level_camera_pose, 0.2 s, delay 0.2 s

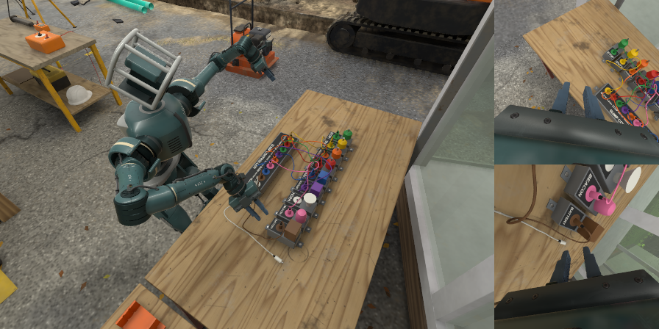R 15 833 513, 60 73 -33, 80 -50 33, 25. L 92 682 1200, 61 79 6, 10 -1 -99, 27. Base. Camera 988, -3 74 67, 100 4 0
R504708378560573467580450533025 L523670550561579506510499401027 B500500500

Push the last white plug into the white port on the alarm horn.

R506718367556576468570477567025 L523671550
